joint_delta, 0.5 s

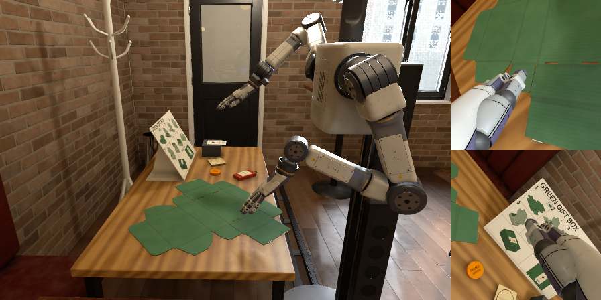R joints 16 123 -43 136 53 -23 51, 380 -414 1119, 4 -13 -99, 98 18 1, 30, tips 56 104 74, 27 144 97, 4 153 102, -18 145 97, -39 120 88. L joints -27 3 -19 138 -10 -90 9, 273 130 911, -26 3 -97, -96 10 26, 30, tips 55 -104 75, 27 -143 97, 5 -153 102, -17 -145 97, -39 -121 88. Torso joints 838. Base. Camera 417 995 1413, 2 -94 -33, -100 -2 0

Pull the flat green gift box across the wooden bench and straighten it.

R497303556434452353368499t500500500i500500500m500500500r500500500l499503497 L500500500501500499500501t500500500i500500499m500500500r500500500l499498497 B500500500
